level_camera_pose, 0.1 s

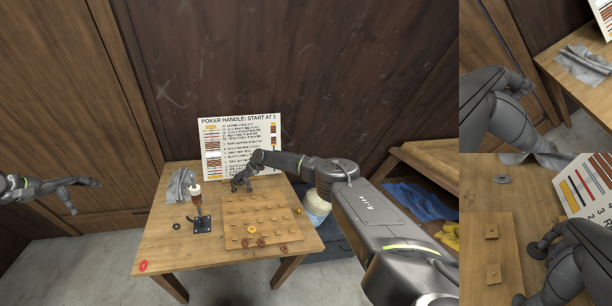R 54 597 464, 1 92 -39, -85 21 48, 43, tips 12 2 99, 13 77 99, 6 37 62, -8 34 55, -18 33 50. L -457 419 295, 34 94 -2, -5 0 -100, 81, tips 13 10 103, 18 -89 104, 3 -90 105, -11 -90 102, -24 -88 86. Base. Camera 621, 0 62 78, 100 0 0
R513649366501592461415521548043t500500500i500500500m500500500r500500500l500500500 L386605324534594498495500400081t500500500i500500500m500500500r500500500l500500500 B500500500

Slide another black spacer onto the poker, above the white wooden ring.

R513652366501592461415521548042
